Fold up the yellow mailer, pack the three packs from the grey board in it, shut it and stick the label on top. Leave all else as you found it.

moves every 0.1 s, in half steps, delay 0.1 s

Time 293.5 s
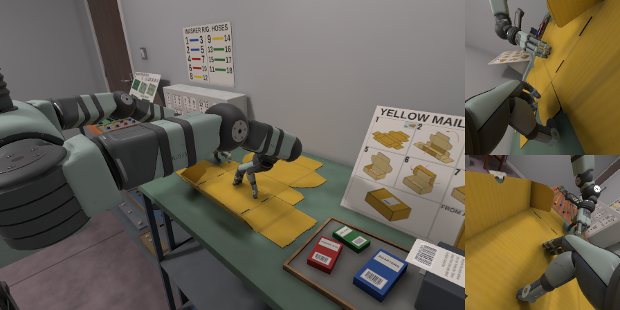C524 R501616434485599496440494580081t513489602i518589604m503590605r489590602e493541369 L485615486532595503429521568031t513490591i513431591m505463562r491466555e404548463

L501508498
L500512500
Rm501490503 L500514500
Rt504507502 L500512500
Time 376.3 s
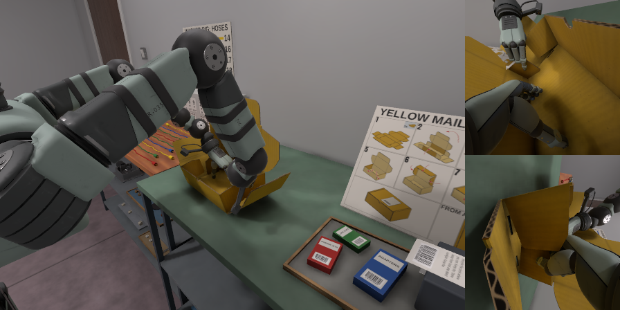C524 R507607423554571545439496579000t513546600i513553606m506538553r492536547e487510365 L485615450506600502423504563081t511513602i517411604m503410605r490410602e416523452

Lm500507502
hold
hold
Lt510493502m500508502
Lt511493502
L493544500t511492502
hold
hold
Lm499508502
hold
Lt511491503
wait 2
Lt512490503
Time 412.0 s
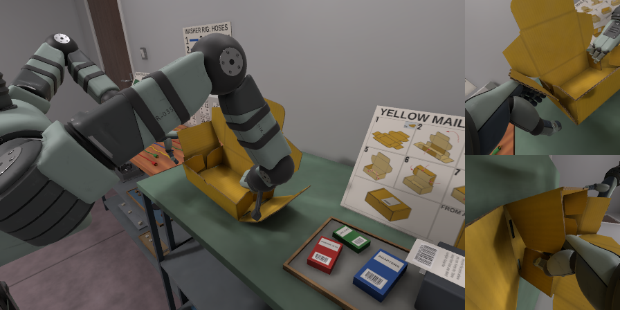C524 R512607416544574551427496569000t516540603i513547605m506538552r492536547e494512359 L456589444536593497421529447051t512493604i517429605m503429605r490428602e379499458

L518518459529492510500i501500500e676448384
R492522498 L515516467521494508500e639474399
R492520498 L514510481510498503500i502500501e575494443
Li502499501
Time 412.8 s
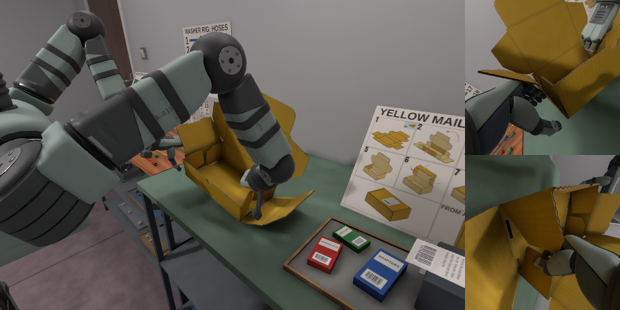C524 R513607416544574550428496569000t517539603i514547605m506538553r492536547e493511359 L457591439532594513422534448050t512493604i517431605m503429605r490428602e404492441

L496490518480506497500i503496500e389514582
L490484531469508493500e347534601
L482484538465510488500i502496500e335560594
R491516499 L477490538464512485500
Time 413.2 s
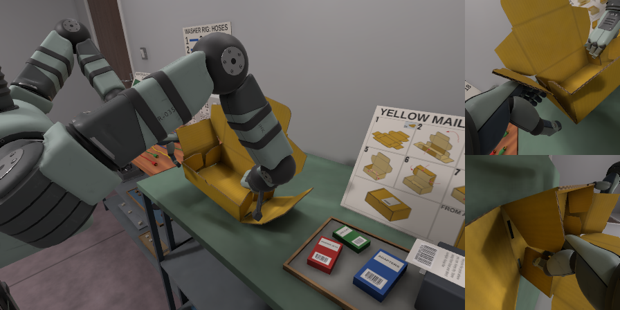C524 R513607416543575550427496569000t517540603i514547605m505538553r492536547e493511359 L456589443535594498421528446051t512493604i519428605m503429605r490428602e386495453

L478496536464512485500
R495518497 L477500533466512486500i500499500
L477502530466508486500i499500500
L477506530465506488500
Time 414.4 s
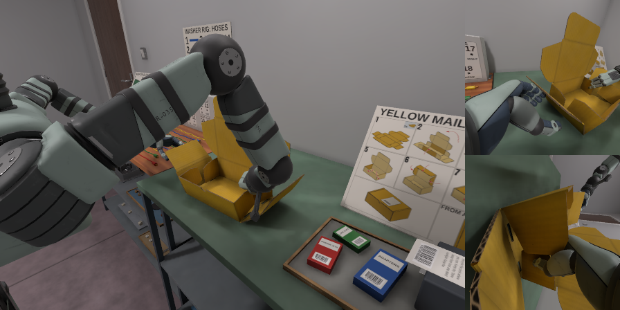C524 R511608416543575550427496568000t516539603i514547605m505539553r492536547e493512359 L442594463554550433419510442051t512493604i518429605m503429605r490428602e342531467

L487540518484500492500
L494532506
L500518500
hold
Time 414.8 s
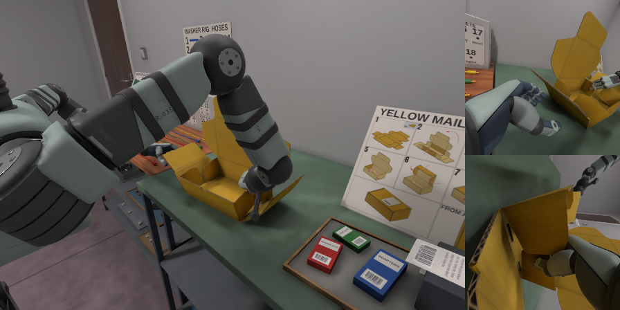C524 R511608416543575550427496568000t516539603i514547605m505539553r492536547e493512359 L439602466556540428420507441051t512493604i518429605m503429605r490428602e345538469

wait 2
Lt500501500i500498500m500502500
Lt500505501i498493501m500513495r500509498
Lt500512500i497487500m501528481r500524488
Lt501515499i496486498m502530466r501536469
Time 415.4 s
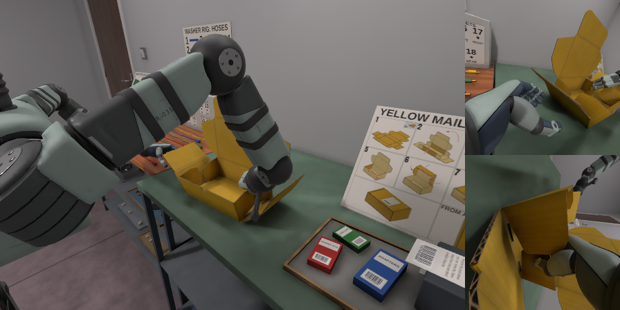C524 R511608416543575550427496568000t516539603i514547605m505539553r492536547e493512359 L439602466557541428420507441053t512498605i516421606m503443599r490439599e346539469

Lt501513498i497490498m502520465r502527461
Lt500508498m501508477r502513467
hold
Rt504535473i510461470 Lm500501496r500500493
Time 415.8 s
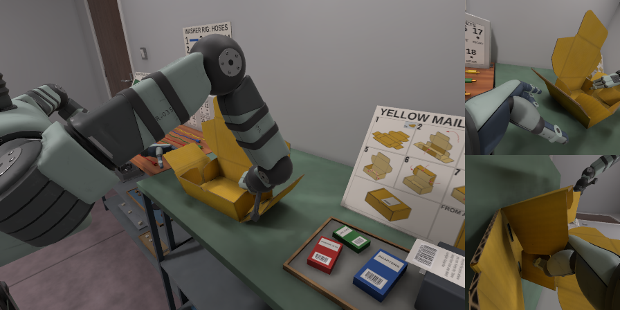C524 R511608416543575550427496568000t516539603i514547605m505539553r492536547e493512359 L439602466557541428420507441060t513510603i513411604m505463565r492466560e346539469

Rt504536472 L500500500t500496501r500500497
L477492507502498504500t500491501i500504501
L444484515508496507500t500488501i499507501e412504463
L433474518512498507500t500487501i500509501e379530441
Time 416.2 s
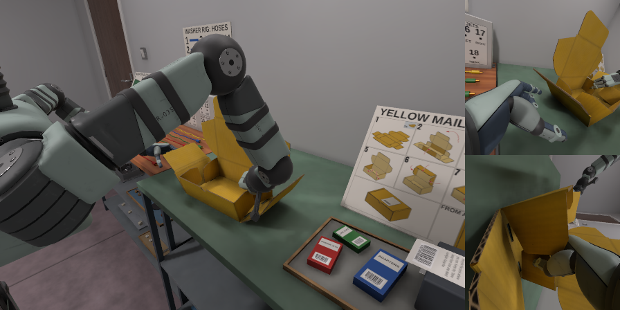C524 R511608416543575550427496568000t516539603i514547605m505540553r492536547e493512359 L434601468557544430420507440050t513503604i513415605m505464562r492466555e338538466

L456462511517508510500t500488500i500510500e406542447
L485448505522518514500t500488500i500510500
L501438503523524516500t500488500i500511500
L507436504525526517500t500488500i500511500
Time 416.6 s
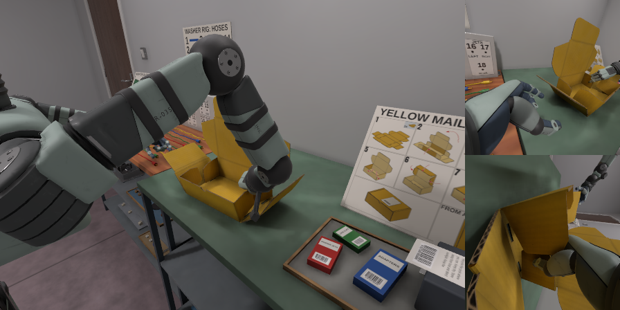C524 R511608416543575550427496568000t516539603i514547605m505539553r492536547e494512359 L428593470549555432416509447032t513490604i513426605m505464562r492466555e325544458

L509442505526528516500t500492500i500511500
L511456505528526512500t500499500i500505500
L516468500532524505500t500499500i500505500
L522476495533522499500i500502500
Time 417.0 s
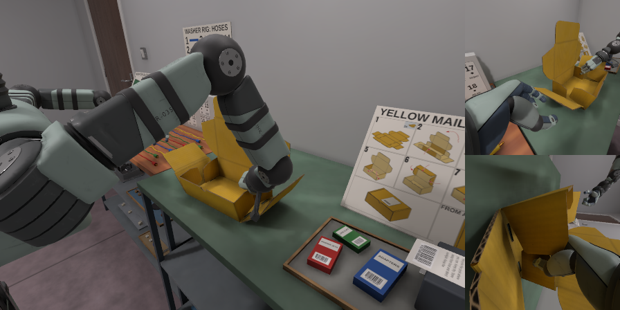C524 R511608416543575550427496568000t516539603i514547605m505539553r492536547e493512359 L429582471529574439406510467019t513482605i513438605m505464562r492466555e331535462

L528480489534520497500t501486497i501515497m500500498r500500499
L535482484534518497500t500499500i500501500m500499500r500501500
L540484480534520497500t500492499i500507499r500500499
L544486478534520497500t499505501i499495501m500500501r500500501
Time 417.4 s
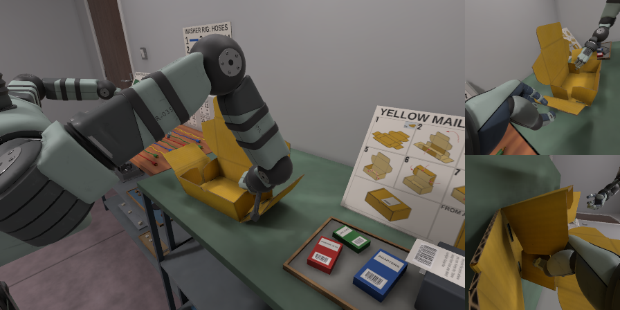C524 R511608416543575550427496568000t516539603i514547605m505539553r492536547e493512359 L435579469523586455403518484010t513476604i513444605m505463562r492466555e336527463

L548488475534520497500e545448506
L550488476535518496500e547446503
L550490476535520496500e547456503
L548492475533520496500e548462501
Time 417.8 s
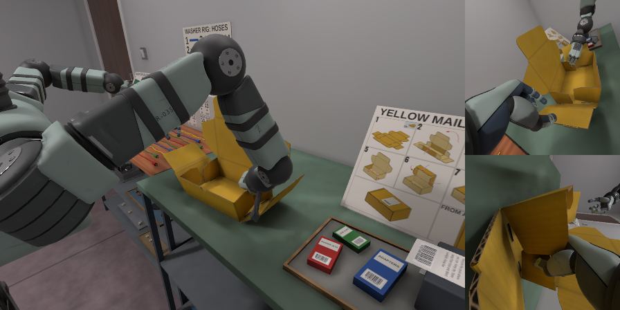C524 R511608416543575550427496568000t516539603i514547605m505539553r492536547e493512359 L444577466521594473402522501014t512479604i513442605m505463562r492466556e343519464

L547494477533520496500
L544496478535518496500
L540500480535518496500
L539502482534520495500
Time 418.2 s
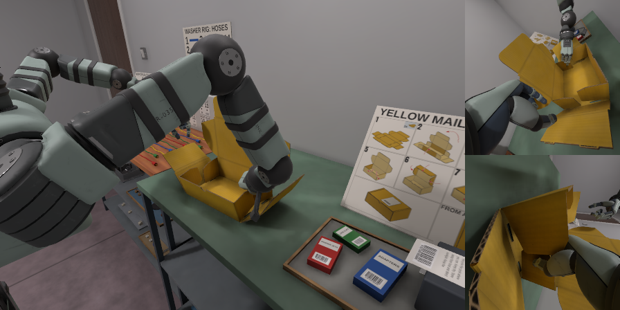C524 R511608416543575550427496568000t516539603i514547605m505539553r492536547e493512359 L454576462521598496405521522014t512480604i513441605m505463562r492466556e355510464

L540506480532520494500
L541508478533520492500
L542512481535518493500
L542514481535518493500
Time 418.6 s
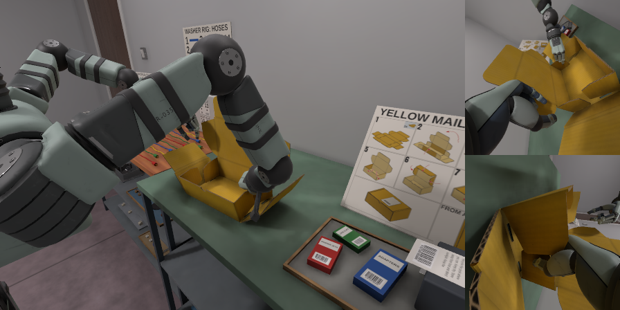C524 R511608416543575550427496568000t516539603i514547605m505539553r492536547e493512359 L461577459526596514410519539014t512480604i513441605m505463562r492466556e362507463

L539518482535520493500
L534522483535520493500
L529524487535518493500
L523528488532518494500
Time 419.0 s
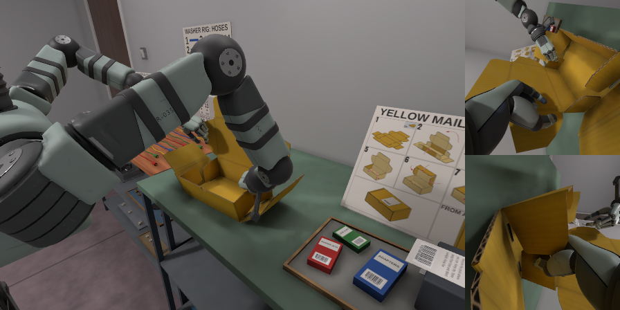C524 R511608416543575550427496568000t516539603i514547605m505539553r492536547e493512359 L470581456534587535418510556014t512480604i513441605m505463562r492466556e375504462

L515530490532518494500
L506538494527514493500e522524511
L502554497522508490500
L499562497513502489500
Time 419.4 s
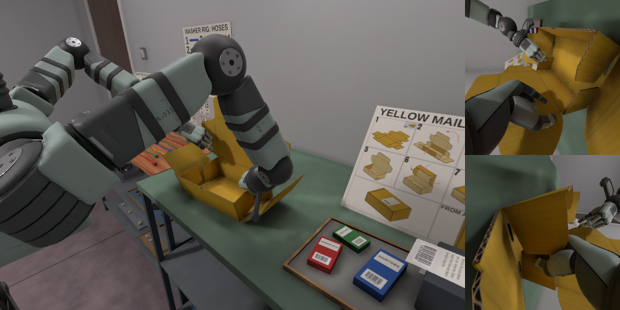C524 R511608416543575550427496568000t516539603i513547605m505539553r492536547e493512359 L472589455543577548424502565014t512480604i513441605m505463562r492466556e380509464

L498542499
hold
hold
hold
hold
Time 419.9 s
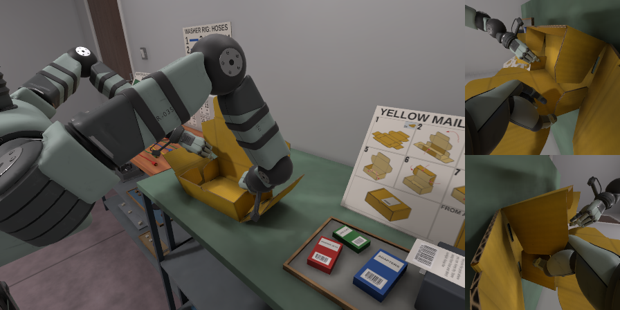C524 R511608416543575550427496568000t516539603i514547605m505539553r492536547e493512359 L472595455545574550424502565014t512480604i513441605m505463562r492466556e381513466

L501520498
L500540500
L499550502
L501544503
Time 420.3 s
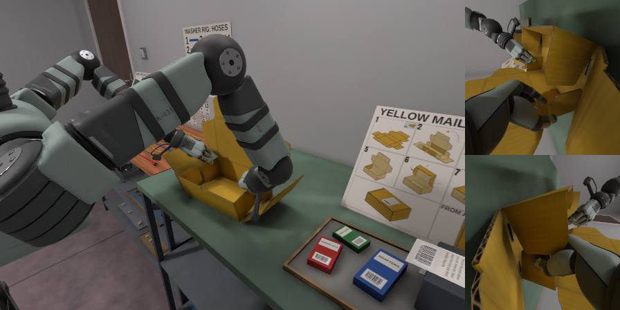C524 R511608416543575550427496568000t516539603i514547605m505539553r492536547e493512359 L471601455545574549424502565014t512480604i513441605m505463562r492466556e383517467

L500528500
hold
hold
hold
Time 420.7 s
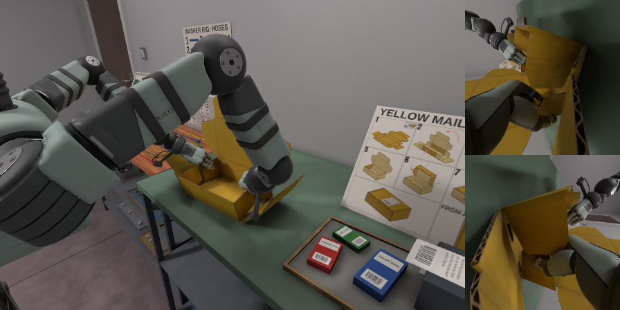C524 R511608416543575550427496568000t516539603i514547605m505539553r492536547e493512359 L471604455545574549424503565014t512480604i513441605m505463562r492466556e384519467

Lt500498500i500501500
Lt500495500i500504500
hold
Lt500496500i500504500
Lt500496500i500504500
Lt500496500i500504500
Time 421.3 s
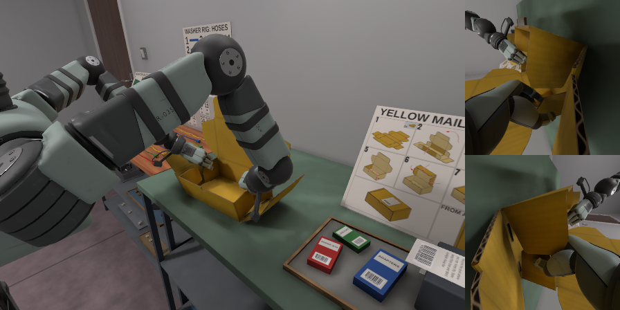C524 R511608416543575550427496568000t516539603i514547605m505539553r492536547e493512359 L471604455545574549424503565007t512475604i513445605m505464562r492466556e384519467

Lt500496500i500504500
Lt500496500i500504500
Lt500496500i500504500
Lt500496500i500505500
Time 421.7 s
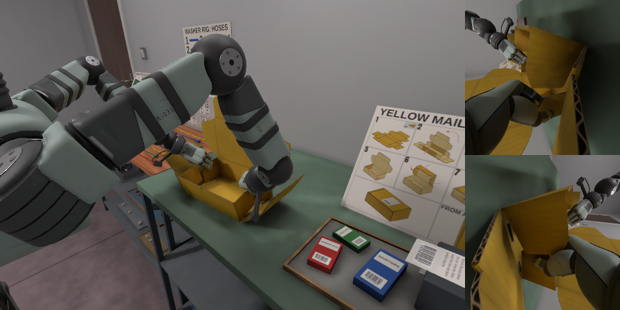C524 R511608416543575550427496568000t516539603i513547605m505539553r492536547e493512359 L471604455545574549424503565001t512470604i513450605m505464562r492466556e384519467

Lt500496500i500502500
Lt500496500i500500499
Li500501499
Lt501490496i502513496m500500499r500500499
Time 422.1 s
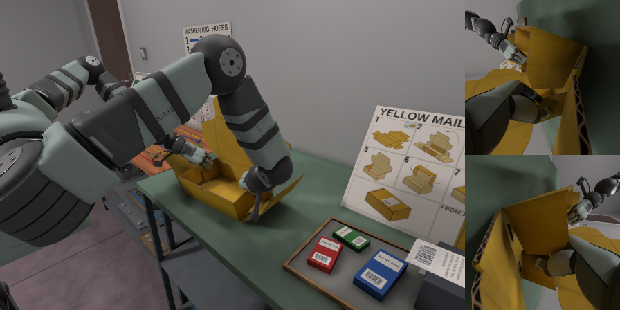C524 R511608416543575550427496568000t516539603i514547605m505539553r492536547e493512359 L471604455545574549424503565000t513466604i513451605m505464562r492466556e384519467

Lt503476487i505528487m500500498r500500497
Lt506465475i509538473m500500497
Lt507464472i510539469m500500497
Lt507463472i510539468m500500497r500500498
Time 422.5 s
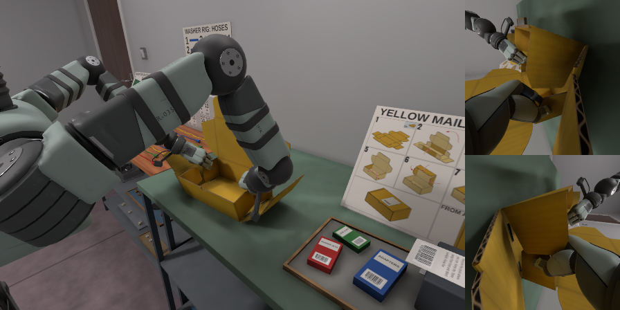C524 R511608416543575550427496568000t516539603i513547605m505539553r492536547e493512359 L472604455545574549424503565000t513462603i514454605m505463559r492466553e385519467

L501500498t507464473i510539469m500500497r500500498
L504500498r500500498
L506500494m500500497r500500498
L509500494
L510500492m500500498r500500498
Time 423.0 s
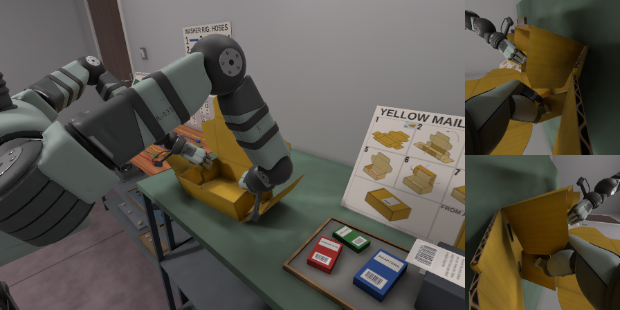C524 R511608416543575550427496568000t516539603i514547605m505539553r492536547e493512359 L472605455545574550424503565000t513463603i514454605m505463555r492466550e385519467

hold
Lt507463472m500499498r500499498
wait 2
L507504493
L507508493r500499499
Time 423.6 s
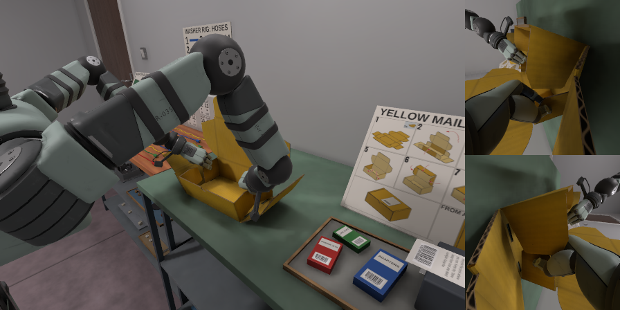C524 R511608416543575550427496568000t516539603i514547605m505539553r492536547e493512359 L472605455545574550424502565000t513463603i514455605m505462553r492465548e386519467

L507514493
L507520493
L506522494501502503500
L506524494
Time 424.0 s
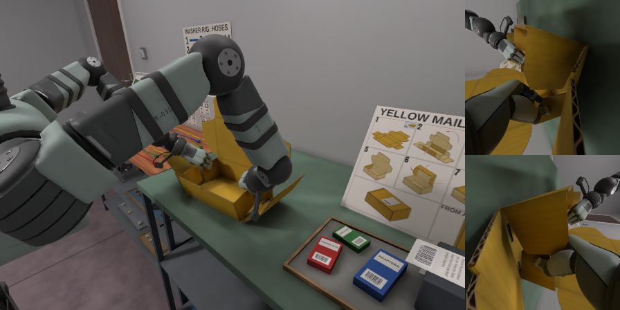C524 R511608416544575550427497569000t516539603i514547605m505539553r492536547e494513359 L472605455546573550424503565000t511464603i514456604m505462553r492464547e386520467

R502522497 L506526494
L506526494
hold
hold
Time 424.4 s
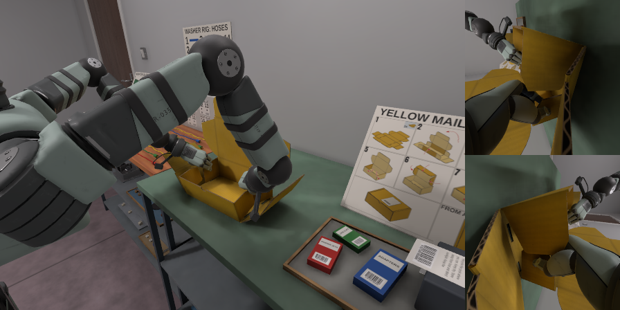C524 R511608416544575550427496569000t516539603i514547605m505539553r492536547e494513359 L472606455546573550424503565000t509464603i514456604m505462553r492464547e387521467

hold
R503518495t502521489i505477489m500499500 L507524497
R501514494t501500500i500499500m500500501 L507526497
R501510494t500499500i500501500
R500506496 L505526496
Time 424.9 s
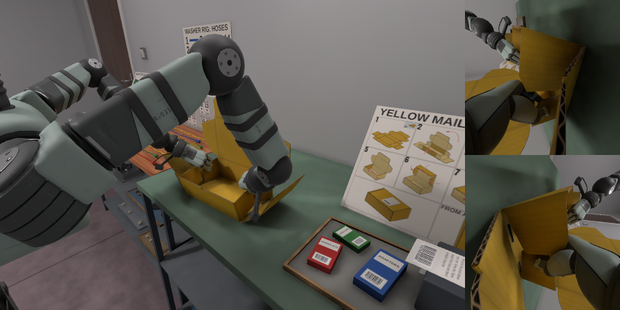C524 R511609416543575550427496569000t515537604i513549606m506539553r492536547e494512359 L472607455546573550424503565000t508465603i514457604m505462553r492464547e387521467

R502502497t501500499i500500499
R503498499t501500499i500501499 L500526496
Rt500495500i499505500r500500501
R500490500t498487501i499510500m500498503r500499504 L499526497
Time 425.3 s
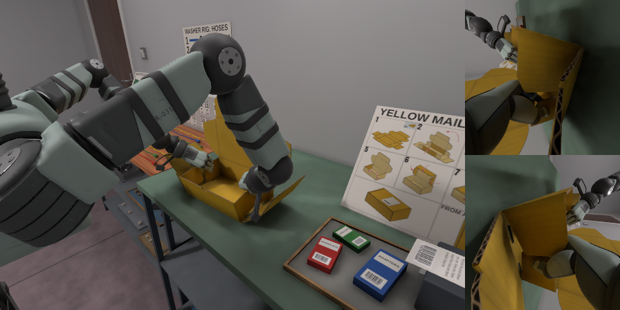C524 R511608415543576549427497568000t516535603i513551605m506539554r492536547e493512359 L473607455546573550424504565000t507464603i514456604m505462553r492464547e387522467

R499458497t498484501i500511500m500497504r500498505 L499528497
R497426493501500503500t498488501i500506500m500499504r500498506
R494422491497506512500i500501500m500501503r500499505
R492436490494514522500t499498500m500500504 L499528497
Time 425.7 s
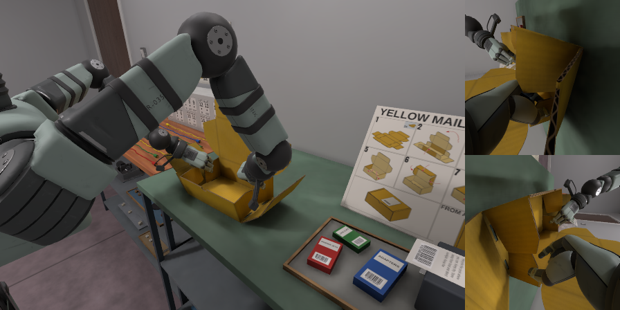C524 R510596414541577548428495569016t513520604i513560605m506538558r492534553e489502356 L473607455546573550424504565000t506464603i514456604m505462553r492464547e387522468

R489452491492518528500
R484462492493520531500m500499503r500500501 L499530497
R481472493494522534500
R479478492493522535500
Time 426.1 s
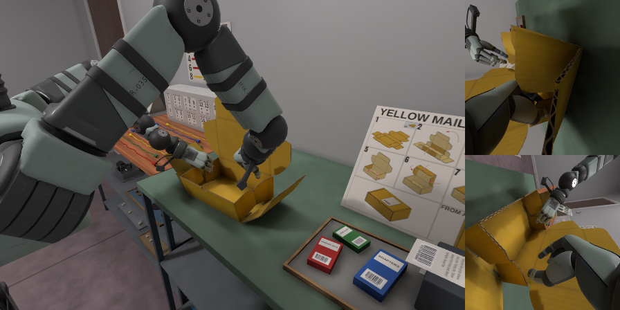C524 R506588412530587539441485579015t513520604i513559605m506537562r492534555e485494352 L473607454546573550424504565000t506464603i514457604m505462552r492464547e387522468

R475484492491522534500
R474488493493520531500
R482496496495512520500
hold
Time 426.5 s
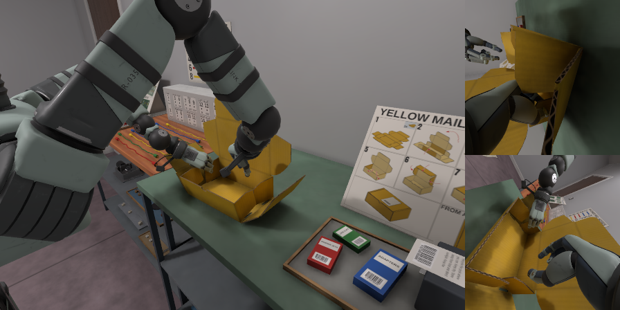C524 R500585411516593532456478587015t513520604i513559605m506537562r492534555e483491350 L473607454546573550424504565000t506464603i514457604m505462552r492464547e387522468

hold
R504502500500500500500
hold
Rt500497501i500504501m499500503r500500501
Rt500488502i500514502m499504519r500499511
Rt500477501i502522501m498523537r499506532
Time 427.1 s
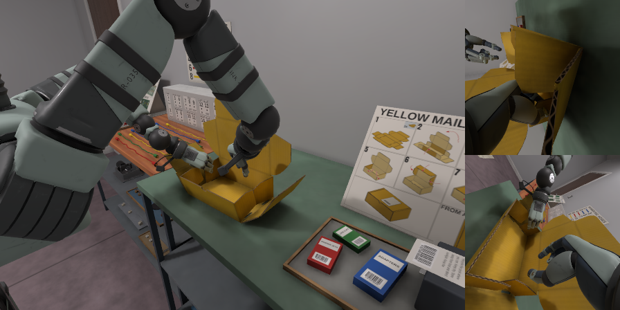C524 R500585411515594531456478587016t513519604i513560605m505537563r492534556e483490350 L473607454546573550424504565000t506464603i514457604m505462552r492464547e388522468

Rt500474498i502523498m496543537r498537545
Rt500481497i505517497m498544523r498552535
Rm501531508r499545515
Rm502517501r500527500
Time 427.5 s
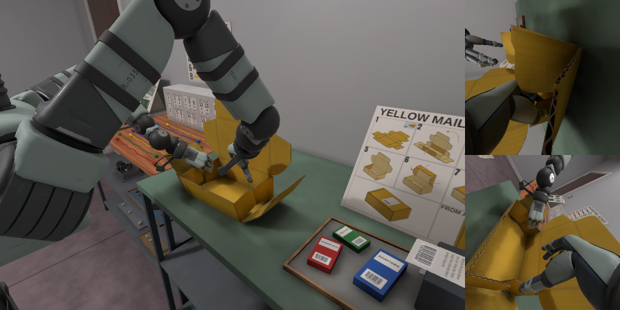C524 R500585411515594531456478587072t513494604i515584606m502573605r490562602e483490350 L473607454546573550424504565000t506464603i514457604m505462552r492464547e388522468

Rr500512498
Rm500504499
R498500499502502501500t500506501i500498500m500499499r500499500
R483502501502514508500t500509501i500495501m500495499r500494500
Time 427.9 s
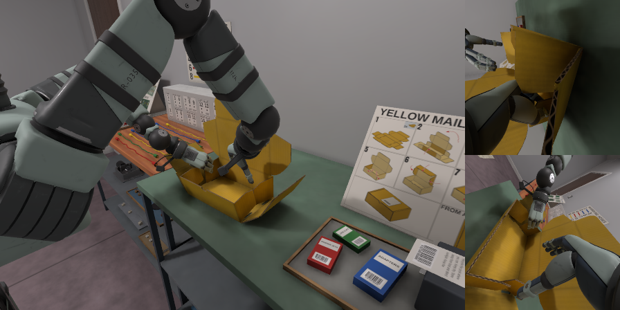C524 R500585411515594531456478587081t513490603i518589604m503589605r490589602e482490350 L473608454546573550424504565000t506464603i514457604m505462552r492464547e388522468

R463502503502528515500t500512501i500492501m500492500r500491500
R455502505501534517500t500511500i500491500m500490500r500489500
R455502505501536517500t500505500i500490500m500489500r500489500
R457502505503536518500t500504500i500495500m500490500r500495500
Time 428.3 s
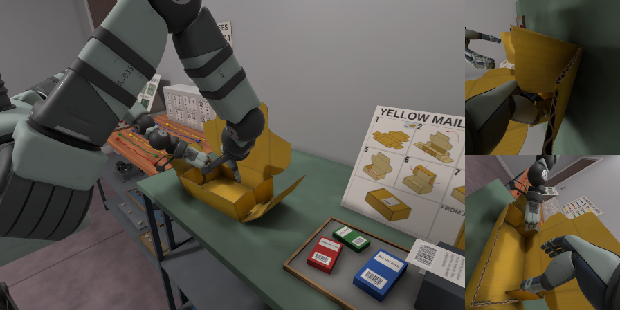C524 R492586411512595529476474594063t513504605i518579605m504580605r490578602e477487351 L473608454546573550424504565000t506464603i514457604m505462552r492464547e388522468

R458504503503534518500t500503500i500495500m500495500r500496500
R460510501502536515500t500506500m500500501r500497500
R460518501499536513500t500516499i500491500m500498500
R462530500497538512500t500501500i500498500e448500539
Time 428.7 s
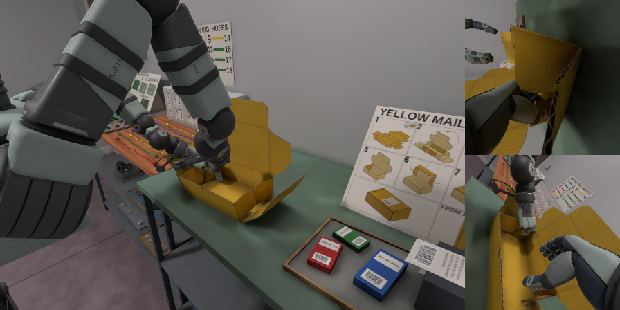C524 R483587411508596528505471596052t513508605i518573605m504574605r490572602e468485356 L473608454546573550424504565000t506465603i514457604m505462552r492464547e388522468

R467544501498538511500t500497500e461512542
R481558507499534509500i500502500e482528545
R498562515500528504500t500496500e500540547
R514542520499520502500e516532528
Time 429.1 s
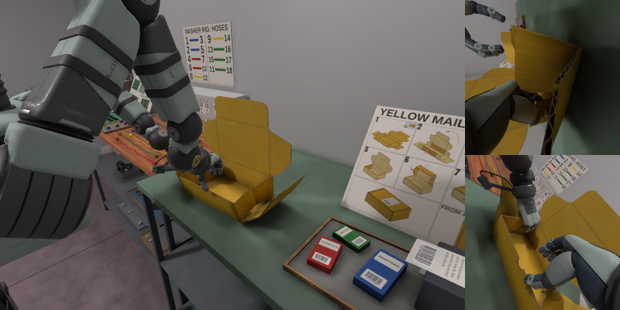C524 R476596412508596525530474592050t513509605i518571605m504571605r490572602e464490365 L473608454546573550424504565000t506464603i514457604m505462552r492464547e388522467

R521520522500512500500e524518507
R530506523500508500500e533512492
R532504524e535512489
R523502516500502500500e524508491
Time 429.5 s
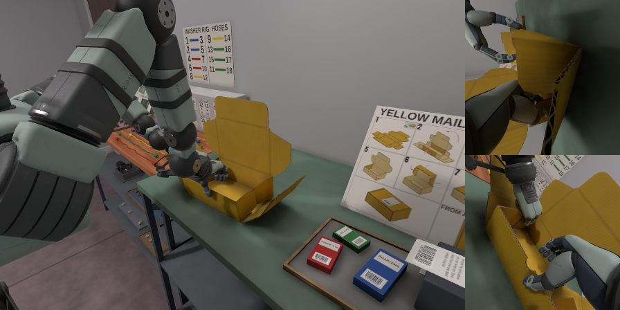C524 R479600416510597524537474589052t513507605i518571605m504571605r490572602e469493366 L473608454546573550424504565000t506464603i514457604m505462552r492464547e388522467

R512502507e511504497
Rt498503500
hold
R504502500t498504500 L499530497
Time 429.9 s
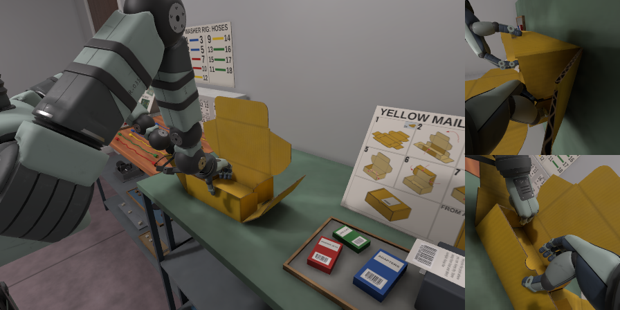C524 R482600419510597524538474589054t514505604i518571605m504571605r490572602e472493364 L473608454546573550424504564000t506464603i514457604m505462552r492464547e388522468

Rt498505500
Rt497505500
Rt497506500 L499532497503502502500
L498532496508502498500
R504502500t498506500 L504502500499500502500
Rt498506500
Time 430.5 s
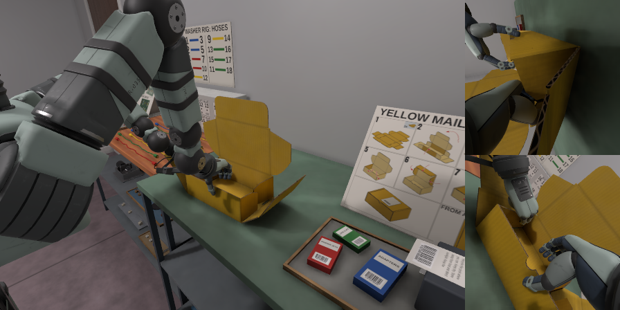C524 R482601419510597524538474589053t513506604i518571605m504571605r490572602e472494364 L473607454548571552423505564000t506464603i514456604m505462553r492464547e387523468

Rt498507500
hold
hold
R497498498500500500500
